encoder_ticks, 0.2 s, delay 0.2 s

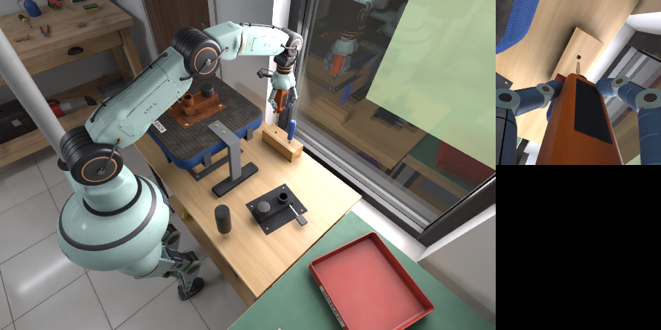R joints 3 54 50 0 71 -3, 668 -34 236, -1 -1 -100, 100 0 -1, 42, tips 0 -27 146, 26 15 146, -25 14 146. Torso joints 316. Base. Camera 12 -586 916, 40 46 -79, 75 -66 0
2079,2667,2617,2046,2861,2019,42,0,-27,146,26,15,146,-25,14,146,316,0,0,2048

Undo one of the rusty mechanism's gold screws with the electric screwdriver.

2125,2526,2818,2050,2801,1972,27,0,-2,134,-7,-4,127,8,-2,126,316,0,0,2048
